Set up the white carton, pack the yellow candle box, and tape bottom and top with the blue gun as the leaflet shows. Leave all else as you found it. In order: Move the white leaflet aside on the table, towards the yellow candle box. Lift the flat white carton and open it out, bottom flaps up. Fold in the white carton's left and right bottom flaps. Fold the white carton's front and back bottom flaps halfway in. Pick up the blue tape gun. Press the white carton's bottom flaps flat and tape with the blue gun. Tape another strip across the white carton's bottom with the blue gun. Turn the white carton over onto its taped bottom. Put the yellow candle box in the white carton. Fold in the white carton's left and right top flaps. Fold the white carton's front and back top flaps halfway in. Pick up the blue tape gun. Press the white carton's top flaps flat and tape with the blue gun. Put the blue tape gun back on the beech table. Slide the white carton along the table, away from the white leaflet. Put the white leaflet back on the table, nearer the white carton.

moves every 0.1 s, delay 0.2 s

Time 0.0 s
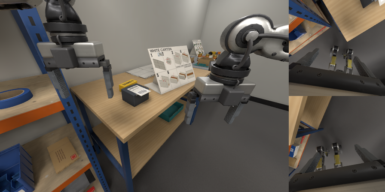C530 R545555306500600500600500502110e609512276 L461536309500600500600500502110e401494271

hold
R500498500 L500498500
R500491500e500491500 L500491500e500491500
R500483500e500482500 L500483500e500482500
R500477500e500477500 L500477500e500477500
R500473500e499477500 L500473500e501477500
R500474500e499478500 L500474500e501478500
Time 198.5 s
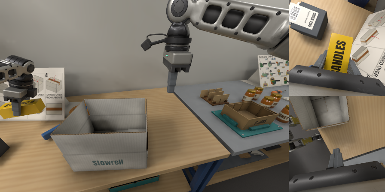C530 R521542328500600500494500600000e581506293 L358574343462592487467500594055e392525279

R501498497 L543471505502519494500e496484491
R501499496 L549469504502522494500e497485490
R500500494 L552467501502523494500e499485493
R500500494 L554466500502524495500e501486494
R500499495 L554466498502524495500e504486498
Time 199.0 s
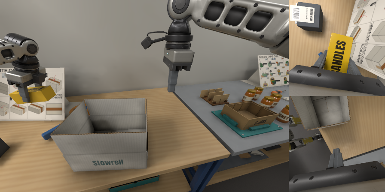C530 R521541327500600500494500600000e582506293 L379557346468595501497498600055e390517274

R500500495 L554468496501525496500e505487499
R500500495 L554471494501525497500e506488500
R501501495 L554476491501525498500e506490501
R501501496 L553480488501525498500e506491501
R500502497 L552486486501525499500e506493502
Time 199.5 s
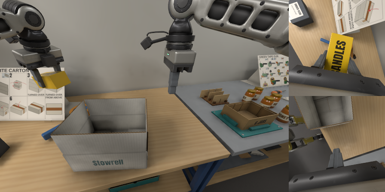C530 R521541324500600500494500600000e583505292 L409540345480597516542494590055e392510273

R500503498 L551491485501525500500e506494502
R500504499 L549495483501525500500e506495503
R500504499 L548497480501525501500e507495504
R500504499 L547501478501525502500e508496505
R500505499 L545503477501524503500e509496506
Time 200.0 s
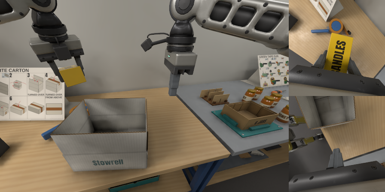C530 R521542322500600500494500600000e584506292 L437533337490596526579492561055e395506274

R500505500 L541506478501523504500e510496507
R500504500 L536508479500521504500
R500504499 L531509480500519504500
R500505499 L526509483500516503500
L515505490500509502500
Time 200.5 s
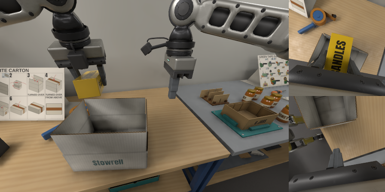C530 R521544322500600500494500600000e584507292 L460536325497595530598497521055e400504278

hold
L500499500
hold
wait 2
L500509501
L500521503499501500500
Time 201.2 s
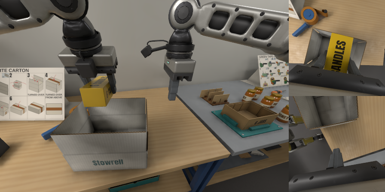C530 R521545322500600500494500600000e585507292 L467538321498595531600500506055e403504280

L500535502495501500500
L500544500490500499500e499517508
L500548500488500499500
L500548500487500499500
L500548499487500500500
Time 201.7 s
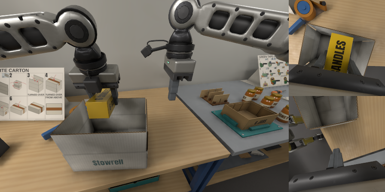C530 R521545322500600500494500600000e585507292 L467555322499598521600500506055e402512283

L500548499488500500500
L500548499488500499500e505522509
L500546499488500499500
L500535500493500500500
L500524500498500500500
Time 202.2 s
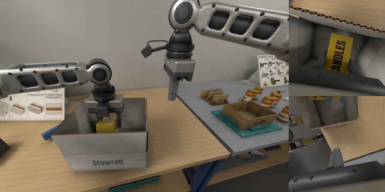C530 R521545322500600500494500600000e585507292 L467579321500600499600500506055e403523288

L500518500
L500517499
L500514500
L500509500
L500507500
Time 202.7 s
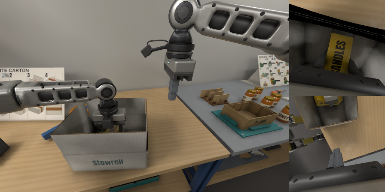C530 R521545322500600500494500600000e585507292 L467595321500600493600500506055e404531290

L500509500
L500512500
L500512500
L500510500
L500509500
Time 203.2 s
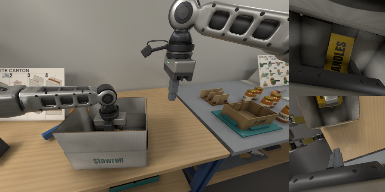C530 R521545322500600500494500600000e585507292 L467599321501600494600500506055e404532290

L499505500
L500502500
hold
L500501500499500500490
hold
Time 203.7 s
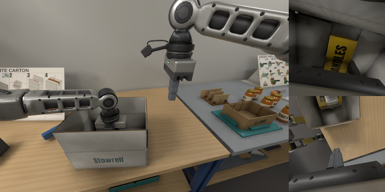C530 R521545322500600500494500600000e585507292 L467602321501600494600500506055e405534291

L500501500499500500527
hold
hold
hold
hold
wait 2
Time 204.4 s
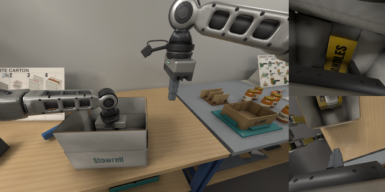C530 R521545322500600500494500600000e585507292 L467602321501600494600500506068e405534291

hold
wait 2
L500484500e499490499
L500469500e497482497
L500462500
L500463500501500500493
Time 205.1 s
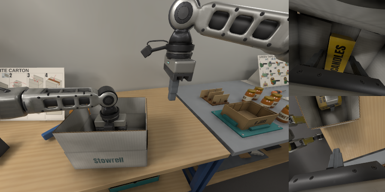C530 R521546322500600500494500600000e585508292 L467598321501600493600500506082e405533290

L499456501506500501500
L499450500511500501491
L500447500513500501500e494471489
L500447501514500501493e495471488
L500446501514500500500e497473488
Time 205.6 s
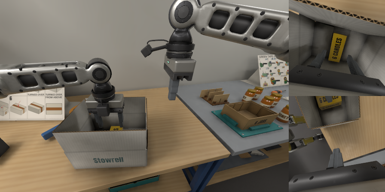C530 R521545322500600500494500600000e585507292 L467571321500600507600500505067e402518286

L499448500512501500494
R498502500 L493462500506508502500
R495504500 L486477500500515505493
R493505501 L480486501497520506500
R493504501 L478489500496524506491
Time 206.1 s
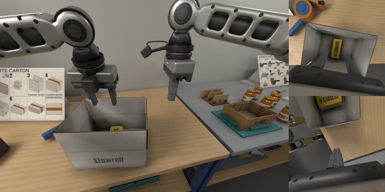C530 R520546322500600500494500600000e584508292 L465549322499597523600502497047e401509282

R493504500 L476492499495527506500
R493504500 L474495499495528506492
R494505500 L474498499495529505500
R494505500 L474500498494529505491e487506490
R494504500 L474502497494530504500e487506489
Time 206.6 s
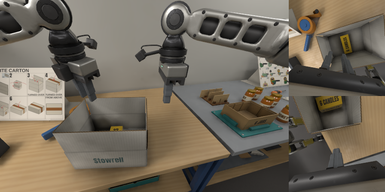C530 R517548322500600500494500600000e582508294 L452544321498599516587510451030e395511277

R493504500 L474502497495530503492
R493504500 L474504497495530502500
R494504500 L475505497495529502495e489502487
R494504500 L477508496495528501500e489501486
R494504500 L479511496495526501494
